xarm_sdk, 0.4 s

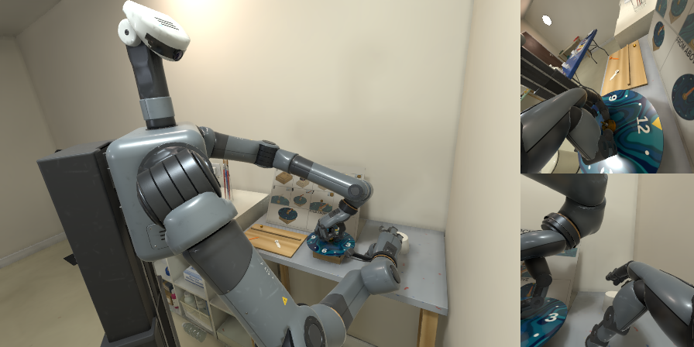R 626 2 78, 29 75 -60, 79 16 59, 96, tips 17 -13 122, 29 104 124, 6 107 125, -18 107 121. L 519 109 59, 0 -1 -100, 94 -34 0, 8, tips 18 -29 107, 25 -62 109, 6 -45 64, -14 -43 56. Base. Camera 105 -595 592, 24 92 -30, 95 -28 -11
right.set_servo_cartesian([625.9, 1.6, 77.6, 135.4, -33.2, 129.7])
right.set_gripper_position(850)
right.move_thumb(16.8, -13.1, 121.7)
right.move_index(28.9, 104.3, 124.1)
right.move_middle(5.6, 107.1, 124.7)
right.move_ring(-18.0, 106.9, 121.4)
left.set_servo_cartesian([518.6, 109.2, 58.9, 179.9, 0.8, 70.3])
left.set_gripper_position(73)
left.move_thumb(18.1, -28.9, 107.0)
left.move_index(25.3, -62.2, 108.9)
left.move_middle(5.6, -45.2, 63.7)
left.move_ring(-13.6, -42.7, 56.3)
base.move(0.0, 0.0, 0.0)

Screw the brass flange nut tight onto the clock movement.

right.set_servo_cartesian([626.1, 1.5, 77.3, 135.3, -33.3, 129.7])
right.move_thumb(17.0, -12.6, 121.6)
right.move_index(29.3, 106.0, 124.1)
right.move_middle(5.6, 107.4, 124.6)
right.move_ring(-17.6, 106.9, 121.5)
left.set_servo_cartesian([518.8, 108.7, 57.5, 179.9, 0.5, 70.4])
left.set_gripper_position(130)
left.move_thumb(17.3, -24.6, 107.1)
left.move_index(25.5, -66.4, 108.8)
left.move_middle(5.6, -45.3, 63.7)
left.move_ring(-13.4, -42.8, 56.2)
